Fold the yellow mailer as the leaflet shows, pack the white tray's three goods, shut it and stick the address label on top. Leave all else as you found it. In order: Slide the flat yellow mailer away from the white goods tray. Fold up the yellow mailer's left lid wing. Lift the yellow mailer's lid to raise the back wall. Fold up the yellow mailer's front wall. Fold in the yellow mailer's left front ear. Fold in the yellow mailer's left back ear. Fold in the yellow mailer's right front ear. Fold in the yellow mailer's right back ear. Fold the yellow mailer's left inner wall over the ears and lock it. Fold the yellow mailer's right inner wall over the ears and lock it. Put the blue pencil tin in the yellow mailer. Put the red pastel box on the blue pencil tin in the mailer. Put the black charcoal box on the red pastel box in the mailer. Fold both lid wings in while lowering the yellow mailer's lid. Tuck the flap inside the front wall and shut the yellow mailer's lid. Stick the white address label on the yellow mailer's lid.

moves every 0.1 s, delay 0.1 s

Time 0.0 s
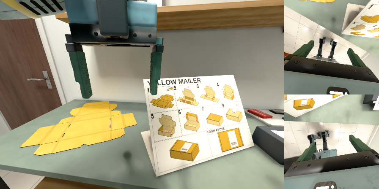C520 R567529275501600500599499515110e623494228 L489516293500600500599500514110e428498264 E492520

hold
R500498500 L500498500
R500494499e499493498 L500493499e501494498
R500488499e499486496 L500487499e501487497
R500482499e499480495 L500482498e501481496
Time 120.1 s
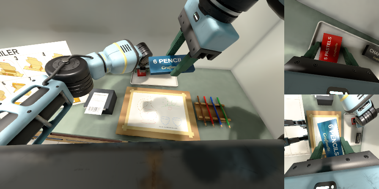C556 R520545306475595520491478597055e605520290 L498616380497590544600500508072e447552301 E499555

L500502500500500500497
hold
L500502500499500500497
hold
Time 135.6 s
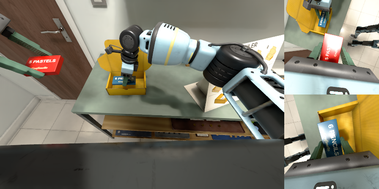C556 R477595338475597499497500600055e559546305 L432545304543588520508518402058e358529245 E499555

R500522516
R500527508
R500530503500501500500
R500529502
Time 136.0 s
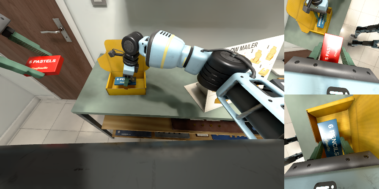C556 R477606343475597499497500600055e556553304 L432545304543588520508518402058e358529244 E499555

R500523501
R500518501e498506499
R500514500
R500511500
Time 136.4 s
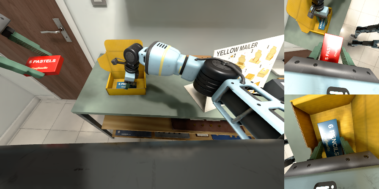C556 R477615344475597499497500600055e555556304 L432545304543588520508518402058e358529244 E499555

R500506500
hold
hold
R500501500500500500513
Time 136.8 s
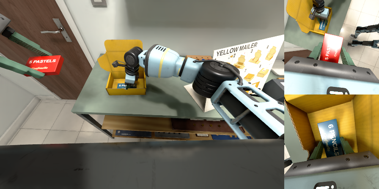C556 R477617344475597500497500600055e555557304 L432545304543588520508518402058e358529245 E499555

R500500500
hold
R500497500
R500482500
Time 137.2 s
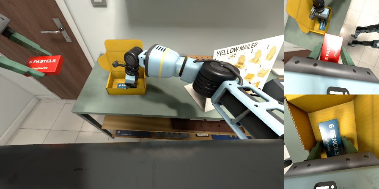C556 R477617344476597500497500600068e556557304 L432545304543588520508518402058e358529244 E499555

R500465498
R500456493
R502457488e508475504
R509459479500501499500
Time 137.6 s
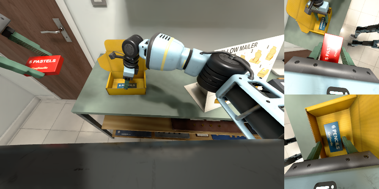C556 R477600341475597500498500600068e558548305 L432545304543588520508518402058e358529244 E499555

R519462472501503498500
R532465471501505497500
R542468474502507497500 L503502501
R547470476502508497500e546479492 L516512510499500500500
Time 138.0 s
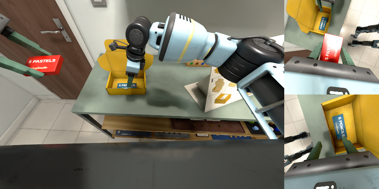C556 R489585329479598504505497600068e574539304 L433545304543588520509518402058e358529245 E499555

R548470477502508496500e544478489 L529522519497501500500
R548470477502508496500e542479486 L536528523496501500500
R548469477502508496500 L537529523497501500500
R548469476502508496500 L537528523497501500500
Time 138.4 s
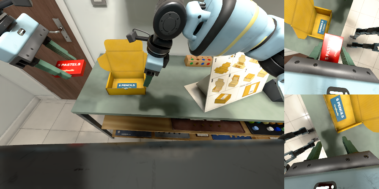C556 R510571319485598511517492598068e593530298 L447556313543589515507513401058e364528259 E499555

R548470476502508496500 L536527522497501500500
R548469476502508496500 L536528523497501500500
R548469476502508496500e536482473 L536528523497501500500e527503534
R548470476502508496500e535483470 L536528523497501500500e529504532
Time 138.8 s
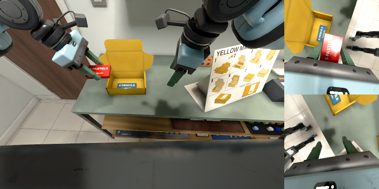C556 R530558309491598516528487595068e609523288 L462568323543590510505508400058e375529274 E499555

R548469476502508496500e533486468 L535529523497501500500e531509530
R548469476502508496500e531489467 L531533522497501499500e530513527
R544471478502507497500 L524537521497501500500e526516522
R527482486501505498500 L514543519497501500500e521520517
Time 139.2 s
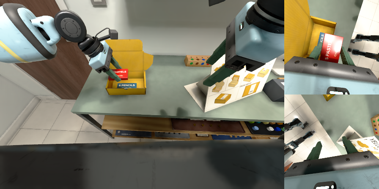C556 R550545298498598521538482591068e622518274 L476582333543590504503503400058e388535287 E499555

R510493495 L505543516497501500500e514522511
L500529510e505515504
L499509504e500504500
hold
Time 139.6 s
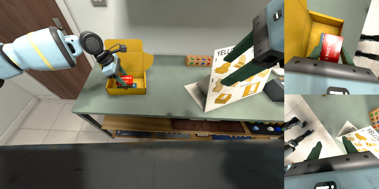C556 R553543297499598521540481590068e624517272 L477594337544590501502500400058e392540289 E499555

hold
hold
hold
R499500501
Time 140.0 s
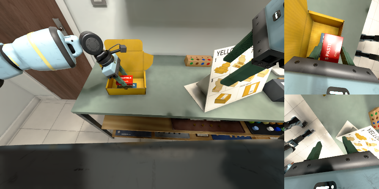C556 R553543297499598521540481590068e624517272 L477594337544590501503500400058e392540289 E499555

hold
hold
hold
L499508512
L499516523
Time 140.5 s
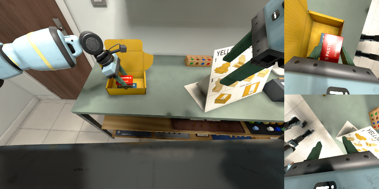C556 R552543297499598521540481590068e623517273 L477594337544590502502500400058e393541290 E499555

L499526519
L500530509
L499530502500500500500e503513501
L500525500e503510501
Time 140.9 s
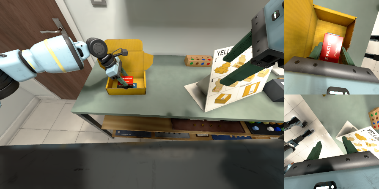C556 R552543297499598521540481590068e623517273 L477606344544590501502500400058e396548292 E499555

L500519501e502508500
L500514501
L500507500
L500503499
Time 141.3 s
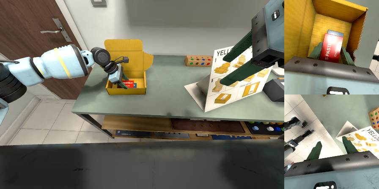C556 R552543297499598521540481590068e623517273 L477613345544590501502500400058e397550292 E499555

hold
hold
L500502499500500500513
L500501499
hold
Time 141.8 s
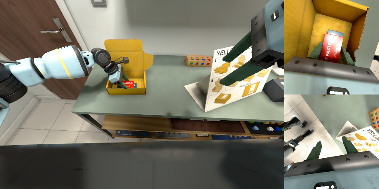C556 R552543297499598521540481590068e623518273 L477613345544590501502500400070e397550292 E499555

L500497499
L500482498
L500464497
L500455488e490476496
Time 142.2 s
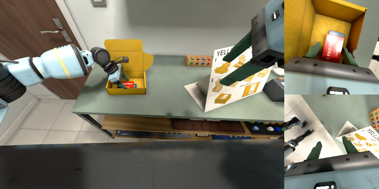C556 R552543297499598521540481590068e624517273 L477608344544590501503500400071e396547292 E499555

L498456477500499500500e485474492
L487460469500495503500e477473485
L475463465500491506500e469474477
L466466463500487507500e467474472
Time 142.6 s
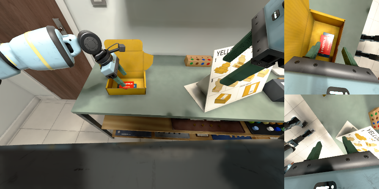C556 R552543297499598521540481590068e623518273 L473590333541591504508501400071e386536285 E499555

L462467463501485508500
L460468463501485509500
R500500500 L460467463500485509500
L460467463500485508500
